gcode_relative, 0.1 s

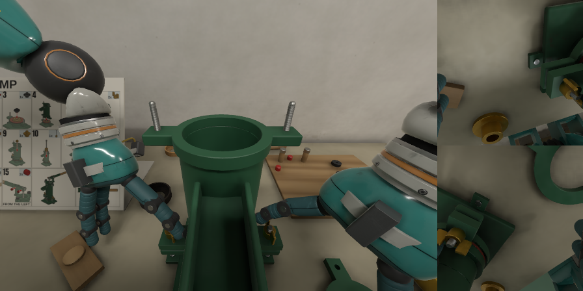R 288 -107 79, -2 32 -95, -85 -50 -15, 126, tips 0 -79 143, 12 74 147, -12 74 147. L 345 136 69, -29 -22 -93, -16 -95 27, 126, tips 0 82 142, 12 -74 147, -12 -74 147. Base. Head 0 30. Camera 198 0 310, 87 0 -50, 0 -100 0

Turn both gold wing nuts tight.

T1 G91 G1 X0.0 Y0.0 Z0.0 A0.0 B0.0 C0.0 S121.4
T2 G91 G1 X0.0 Y0.0 Z0.0 A0.0 B0.0 C0.0 S123.7
T2 M100 (thumb) 0.0 -1.4 0.7
